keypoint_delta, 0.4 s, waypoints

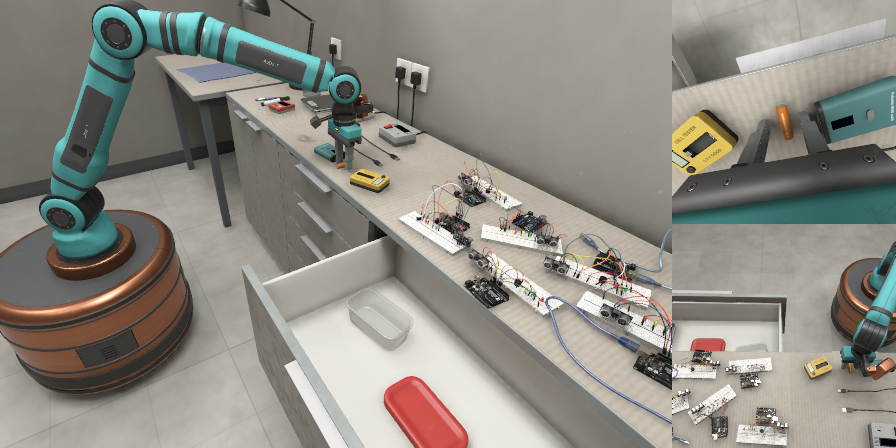R 21 520 1066, 0 100 0, -51 0 86, 42. Camera 756, 0 57 82, 100 0 0

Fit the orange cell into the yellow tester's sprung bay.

R500501500482500531518500471
